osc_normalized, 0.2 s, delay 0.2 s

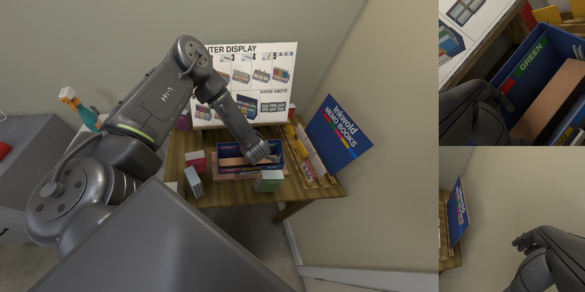R 462 -261 397, 0 0 -100, 99 -17 0, 81, tips 13 -10 103, 18 89 104, 3 90 105, -11 90 102, -24 88 86. L 483 149 40, -2 1 -100, -88 -48 1, 28, tips 13 -11 105, 13 -67 105, 5 -36 62, -9 -34 55, -19 -33 48. Base. Head 36 53. Camera 114 42 597, 49 35 -80, 59 -81 0

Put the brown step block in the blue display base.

[0.000, 0.002, 0.001, 0.000, 0.000, 0.000, -1.00, 0.000, 0.000, 0.000, 0.000, 0.000, 0.000, 0.000, 0.000, 0.000, 0.000, 0.000, 0.000, 0.000, 0.000, 0.000, -0.013, 0.000, 0.033, -0.003, 0.031, -0.224, 0.30, 0.000, 0.000, 0.000, 0.000, 0.000, 0.000, 0.000, 0.000, 0.000, 0.000, 0.000, 0.000, 0.000, 0.000, 0.000, 0.000, 0.000, 0.000, 0.000, 0.000]
